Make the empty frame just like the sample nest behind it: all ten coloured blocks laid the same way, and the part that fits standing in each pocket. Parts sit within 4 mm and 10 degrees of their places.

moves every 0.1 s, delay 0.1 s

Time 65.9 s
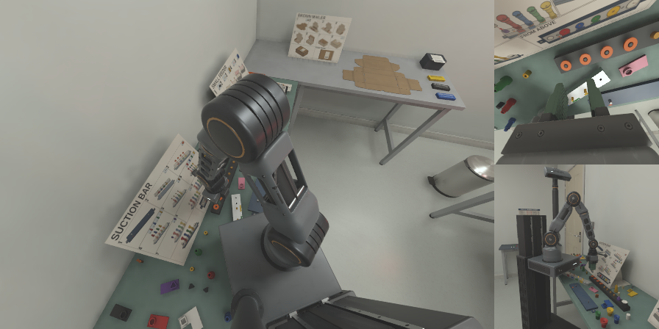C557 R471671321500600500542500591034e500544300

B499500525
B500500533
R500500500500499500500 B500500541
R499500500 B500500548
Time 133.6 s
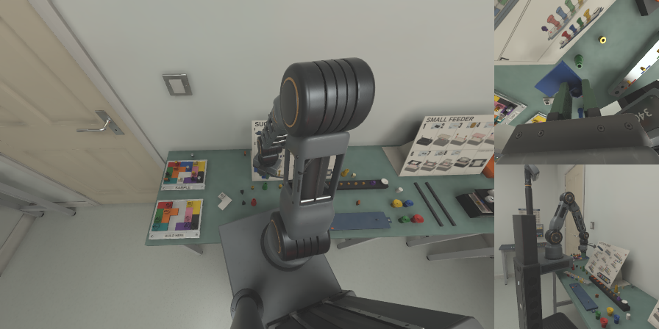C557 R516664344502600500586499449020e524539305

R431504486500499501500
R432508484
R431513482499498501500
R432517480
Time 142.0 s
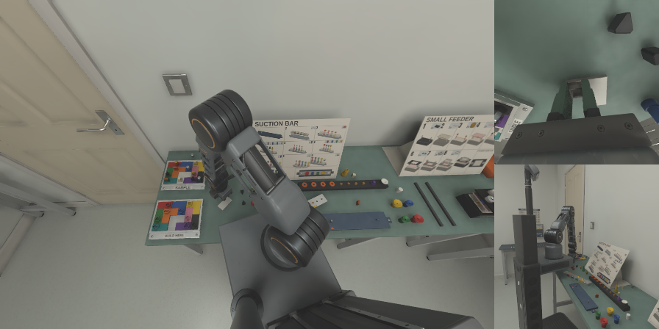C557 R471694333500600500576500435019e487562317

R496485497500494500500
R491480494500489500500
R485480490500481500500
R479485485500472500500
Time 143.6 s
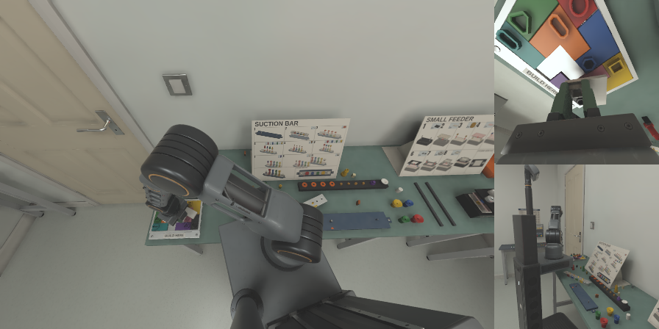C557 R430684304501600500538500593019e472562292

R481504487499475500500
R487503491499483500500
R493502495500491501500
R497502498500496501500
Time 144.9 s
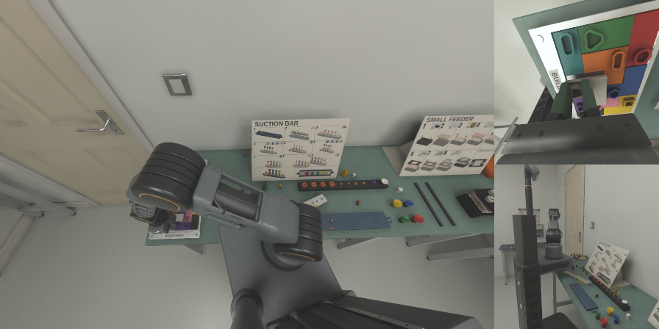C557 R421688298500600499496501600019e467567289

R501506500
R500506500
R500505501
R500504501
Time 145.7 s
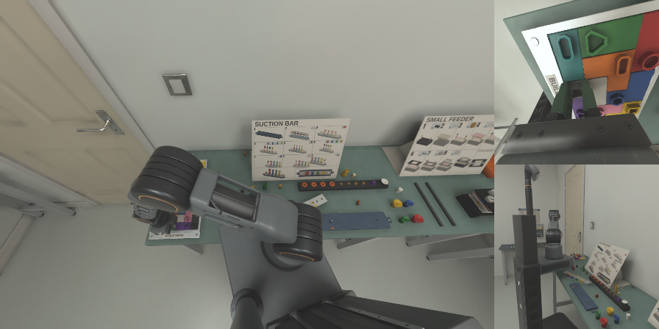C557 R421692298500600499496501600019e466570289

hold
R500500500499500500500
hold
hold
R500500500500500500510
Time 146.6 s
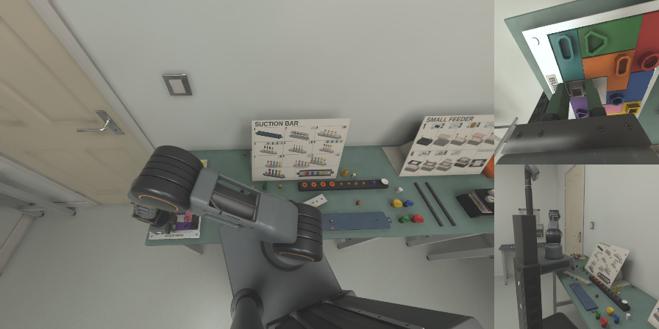C557 R420691298500600499496501600029e466570289

hold
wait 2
R500499500
R501496500
R502490501500500500503
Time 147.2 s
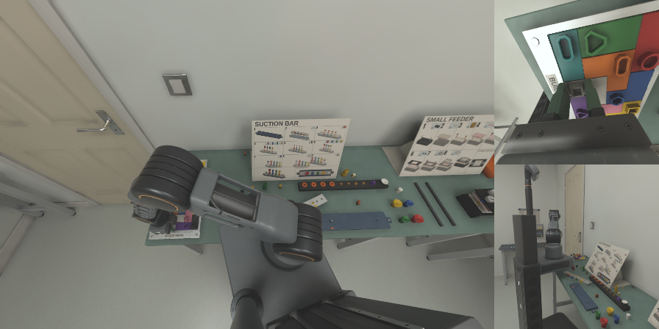C557 R420691298500600499496501600027e466570289

R504482503
R511471507500500501500
R520463511
R529455517500500501500
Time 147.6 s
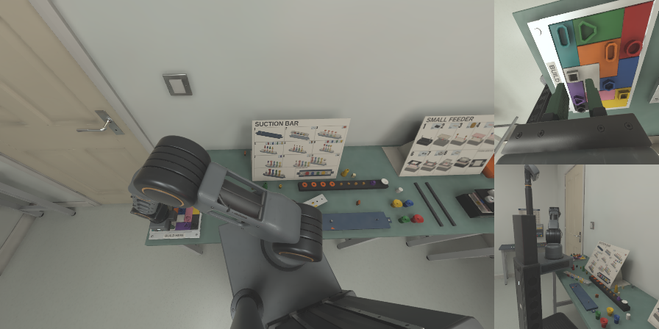C557 R424682300499600499496501600030e470564289

R536451522500500501500
R543449526500500501500
R546450527500500501500
R548450527500500502500
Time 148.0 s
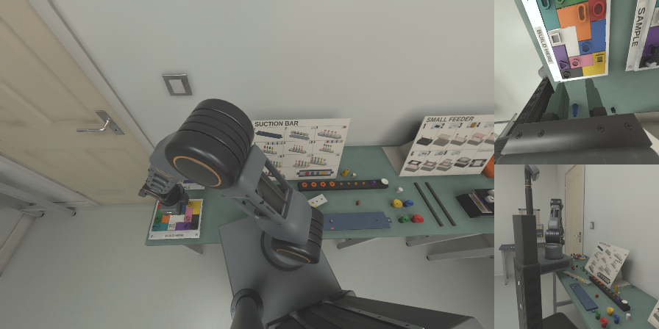C557 R439661309497600498496501600030e488548291

R548452527
R550454527500500501500
R552457528500500501500
R555463529501500501500
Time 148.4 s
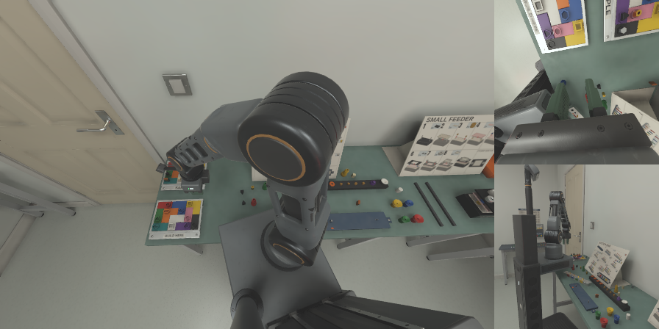C557 R460641320494600498496502600030e513536287

R557469530501500501500
R559478530500500501500
R560486530500500501500
R561493530500500501500
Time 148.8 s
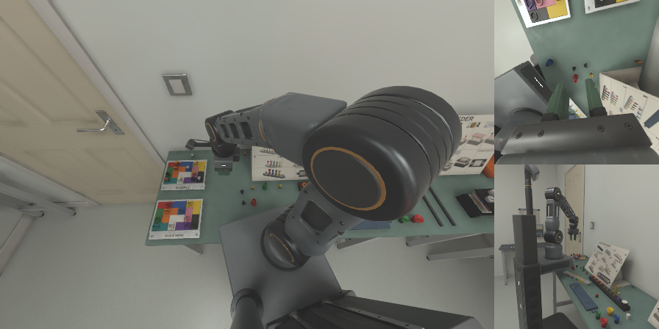C557 R483630333490600498496501600030e529533277

R562497530500500501500
R563499529501500501500
R563500528501500501500
R563500527500500501500
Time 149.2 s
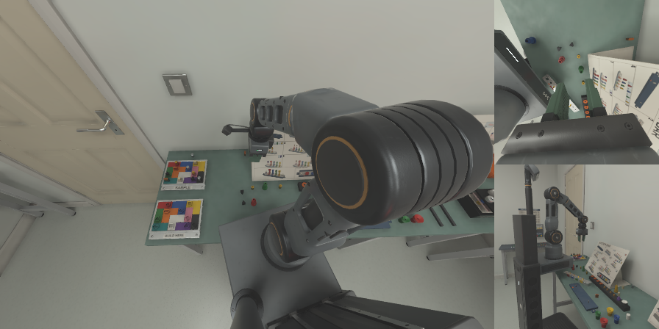C557 R509628345487599499496501600030e531533275

R564501527500500501500
R564501526500500501500
R565500525500500502500
R565500525
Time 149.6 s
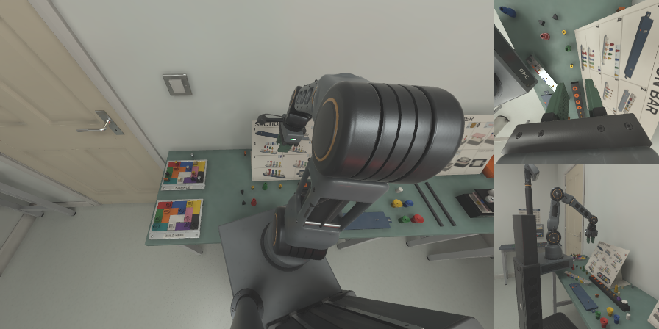C557 R535628355484599498496501600030e532534283

R565501524501500501500
R566501523501500501500
R566500522500500502500
R566500521
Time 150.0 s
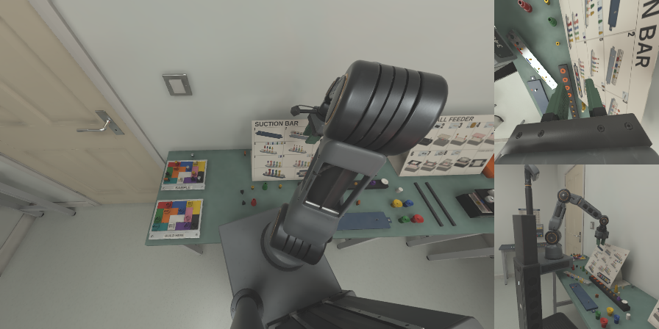C557 R562628365480598499496500600030e540537297

R566501520500500501500
R567501519500500502500
R566501519500500502500
R564501518500500502500
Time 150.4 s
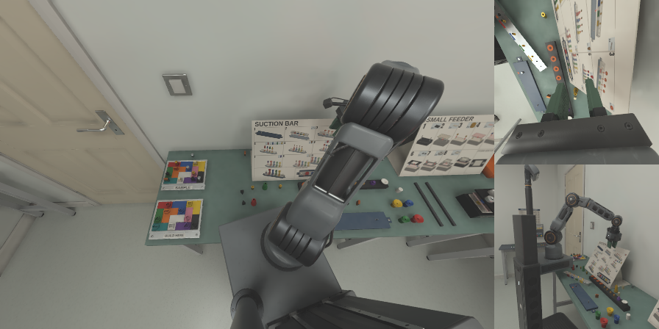C557 R589628373477597499496501600030e553544309

R561503516
R552508512500500501500
R542514510
R528523507501500501500
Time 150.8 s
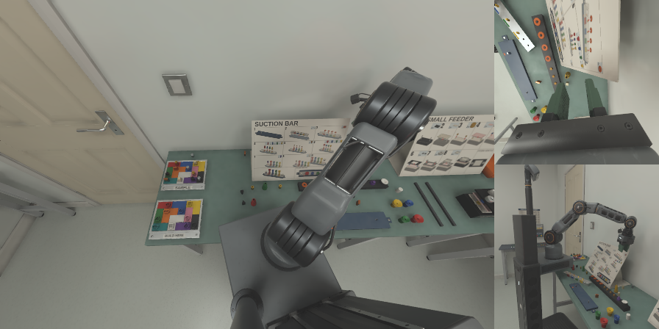C557 R613630379474597498496501600030e569558318

R518532504
R509541502
R503548502
R500554501
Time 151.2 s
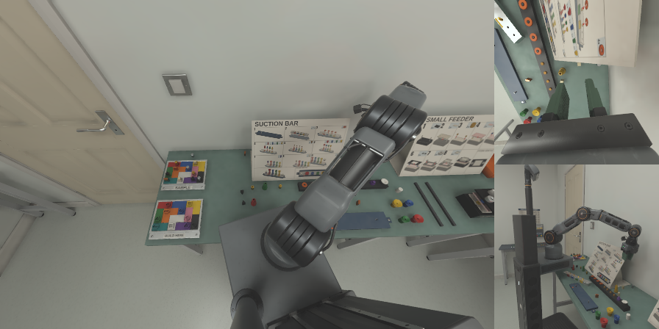C557 R619644380474596499496500600030e576568323

R500556500
R500555500
R500553500
R500548501
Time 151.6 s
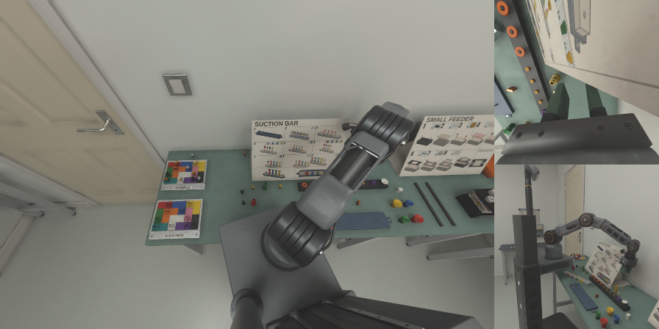C557 R619667381474596499496500600030e580578327

R500541500
R500530500
R500521500
R501512500
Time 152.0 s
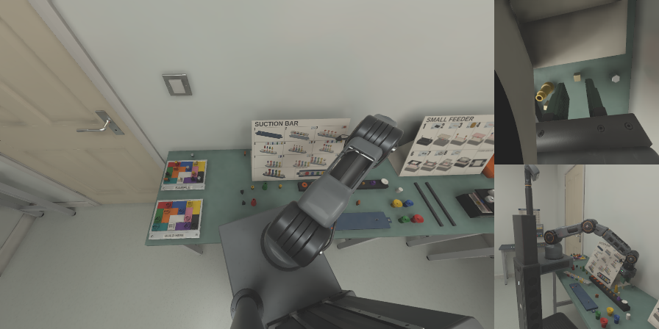C557 R619683381474596499496500600030e583588329

R500506500
R500502500
hold
hold
hold
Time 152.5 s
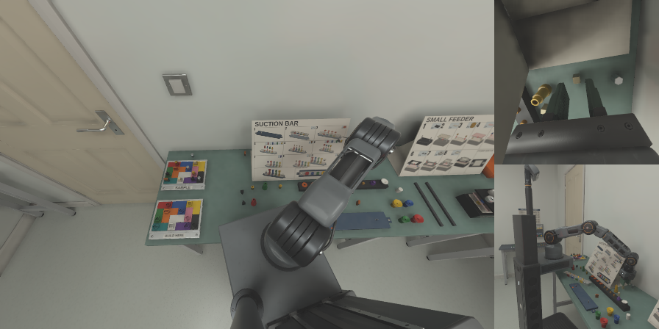C557 R619686381474597499496500600030e583590330

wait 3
R500503500
R500506500499501499500
R500510500
R500512501500500500500
R500513500
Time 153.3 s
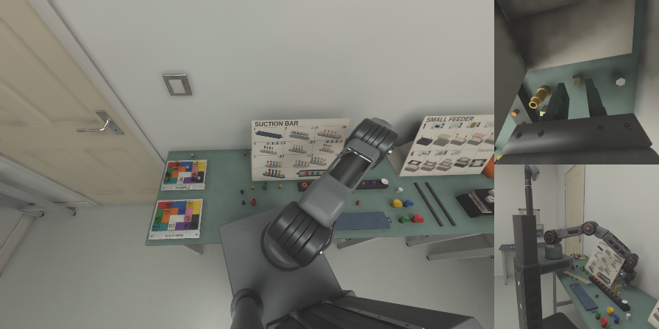C557 R619688381475597499497501600030e583592330

R500512500
R500509500
R500506500
hold
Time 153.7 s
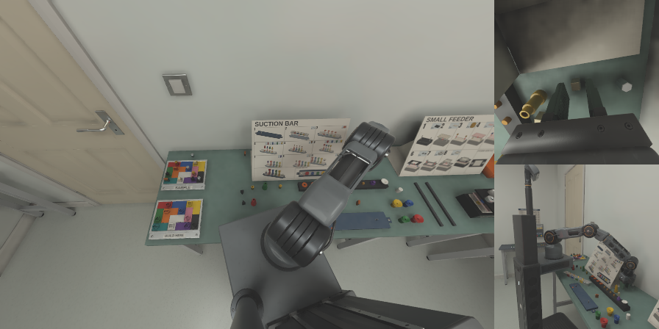C557 R619693381474597499496500600030e584596331

R500500500
R500500500500500500470
hold
hold
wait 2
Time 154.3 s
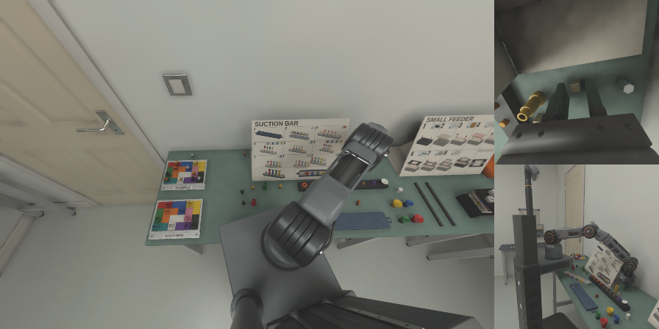C557 R619694381474597499496500600030e584596331

hold
hold
hold
hold
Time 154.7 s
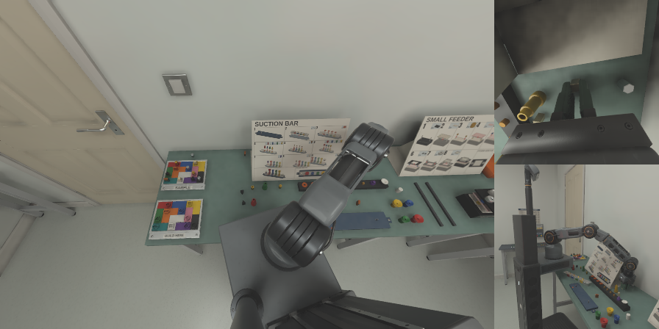C557 R619694381474597499496500600012e584596331

hold
R500498500
R500495500
R499487500
R499477500
R500465500
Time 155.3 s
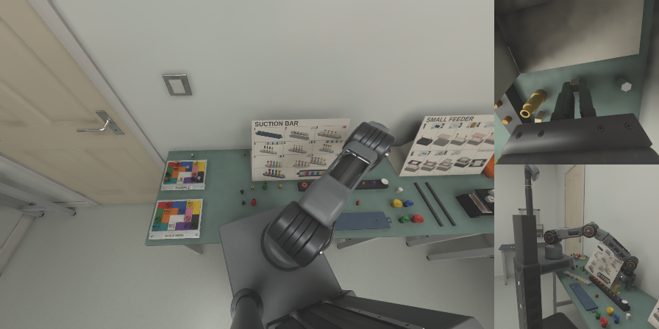C557 R619691381474597499496500600012e584594331

R500455500
R500446499
R500440499
R500437500
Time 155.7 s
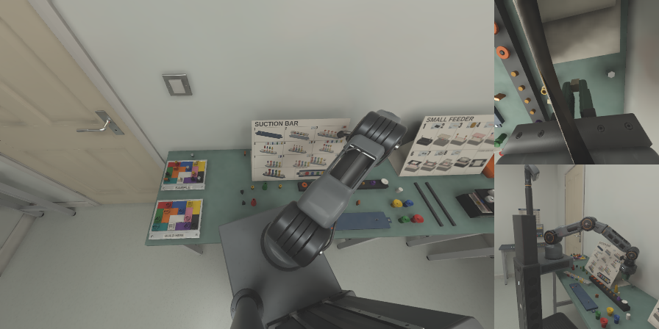C557 R619673381475597499496500600012e581582328

R499438500
R499445500
R498452499
R493463498
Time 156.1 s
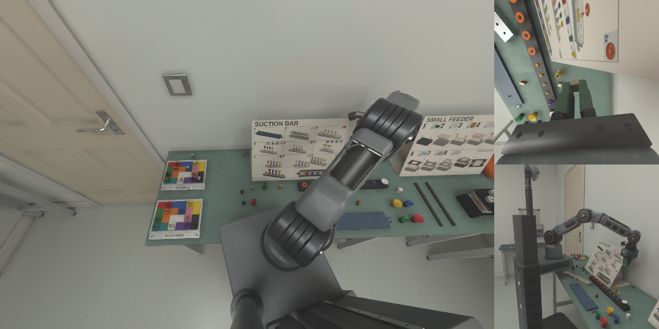C557 R619648381475597499496500600012e577570324

R486474496
R474485492
R463493488
R450498484
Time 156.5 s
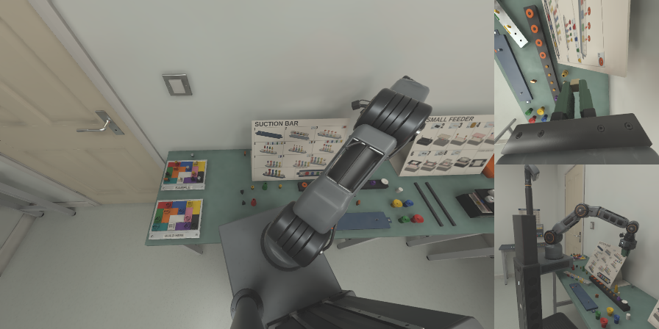C557 R613636379474597499496500600012e571561320

R441500482
R436503479
R434505478
R433508479
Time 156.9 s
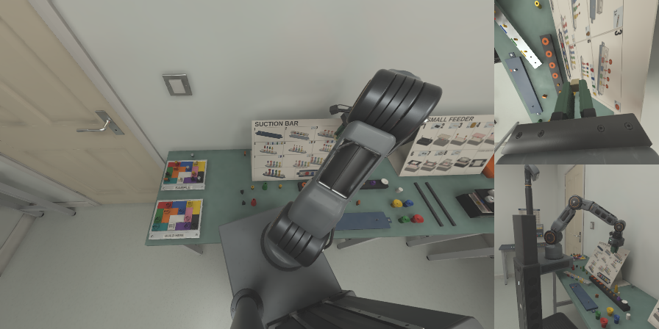C557 R590636371475597499496500600012e558547312

R432511479
R433515478
R433518479
R434521479
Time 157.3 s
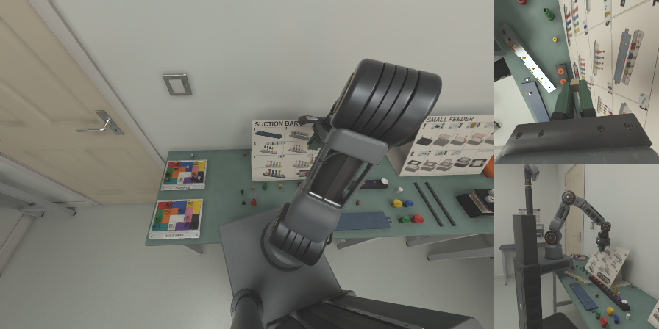C557 R562640362475597499496500600012e544539303

R434523479
R434526479
R434528480
R434529480
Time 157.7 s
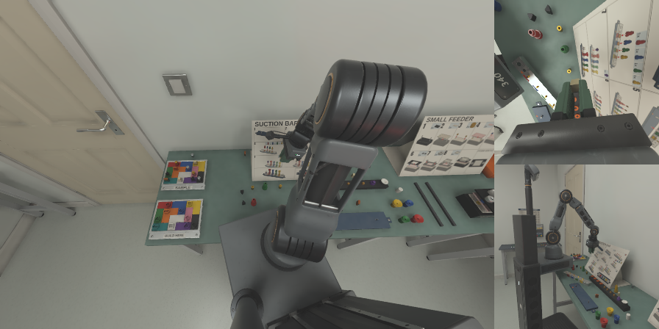C557 R534650353475597499496500600012e536537300

R435530480
R435530480500500502500
R435530480
R434529480
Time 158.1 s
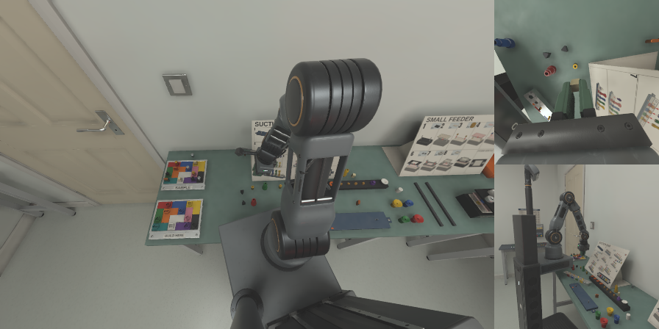C557 R507663344475597498496501600012e526539305

R434528480
R433526480
R432524479
R432521479
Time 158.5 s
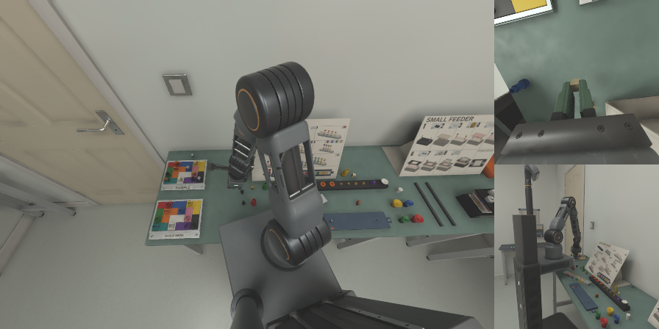C557 R480675335475597499496501600012e508546312

R433519479
R438515481499500501500
R446512484
R458508488
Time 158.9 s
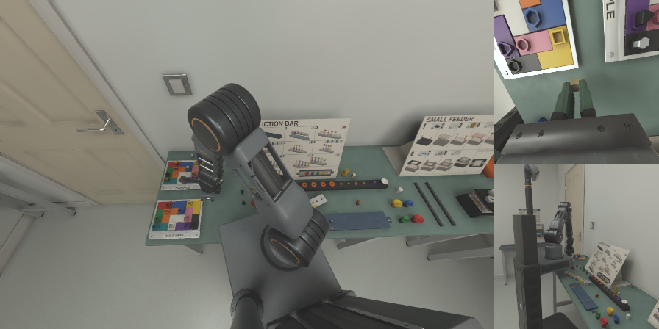C557 R453683326475597499496501600012e489555309

R470505492
R482502496
R492501499
R497500500
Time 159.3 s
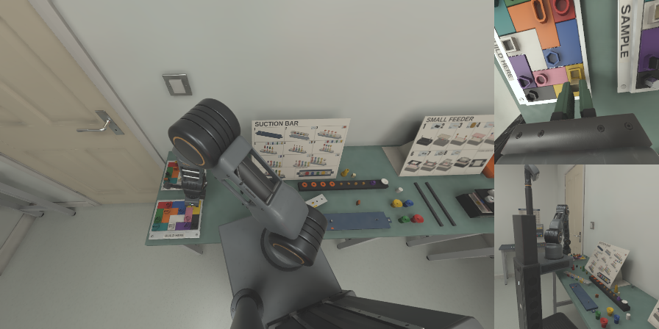C557 R441685322474597498496501600012e482559306

hold
hold
hold
hold
R499502500
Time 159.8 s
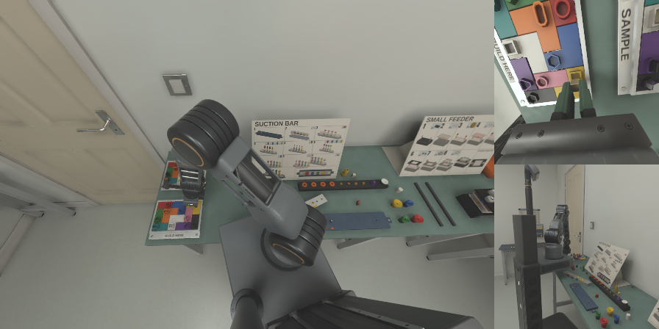C557 R440685322474597498496501600012e481559306

R497504500501500500500
R496505500
R496504500
R496504500
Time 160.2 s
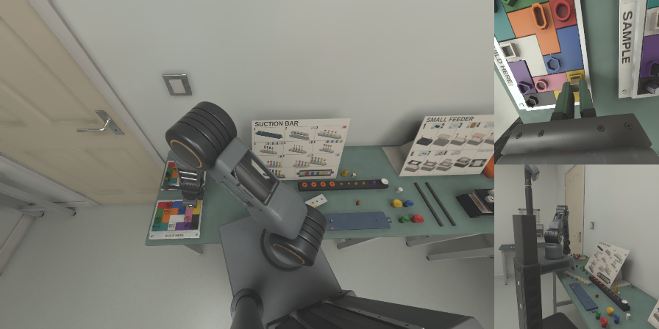C557 R438687322474597499496500600012e480560306

R496503500
R498503500
R500504501
R501504501
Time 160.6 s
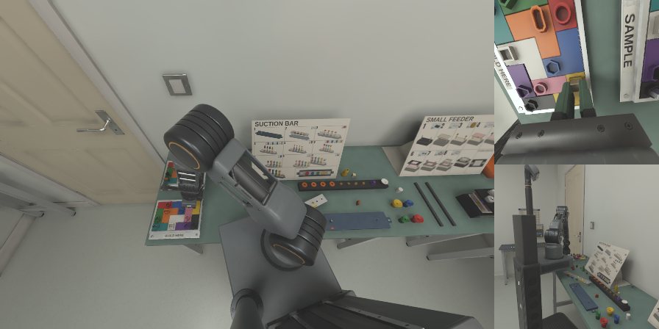C557 R437688322474597499496500600012e479562306

R501503500
hold
hold
R501501500500500499510
